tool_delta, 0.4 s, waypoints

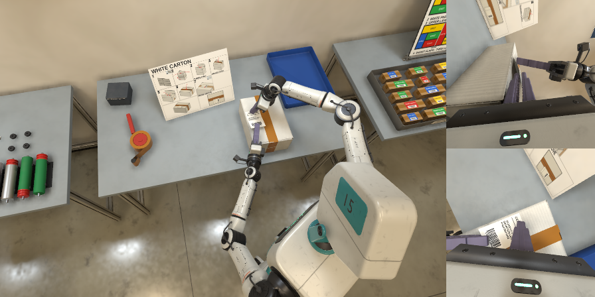R 166 1124 738, -30 95 10, 32 0 95, 0. L 181 1120 642, 13 5 99, 1 -100 5, 8. Base. Camera 1264, 1 91 42, 100 -1 0

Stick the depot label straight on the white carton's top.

R498500505500500500500 L501503458500500500501 B500500500
